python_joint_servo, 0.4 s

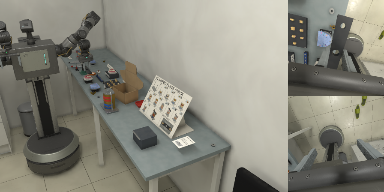R joints 142 31 -89 126 -84 53 -171, 340 -181 351, 0 0 -100, 0 -100 0, 110. L joints -15 136 25 136 -57 31 -18, 354 369 224, 0 0 -100, -1 -100 0, 32. Torso joints 699. Base. Camera 2401 -135 1039, -79 40 -46, 45 89 -1
right.servo_j([2.486, 0.533, -1.551, 2.195, -1.465, 0.919, -2.988])
right.gripper.move(0.110)
left.servo_j([-0.260, 2.376, 0.438, 2.373, -0.993, 0.548, -0.317])
left.gripper.move(0.032)
torso.move(0.699)
base.move(0.000, 0.000, 0.000)

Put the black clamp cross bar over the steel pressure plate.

right.servo_j([2.483, 0.533, -1.557, 2.189, -1.467, 0.915, -2.998])
left.servo_j([-0.266, 2.382, 0.440, 2.364, -0.992, 0.553, -0.319])
left.gripper.move(0.017)
base.move(0.103, 0.000, -0.004)
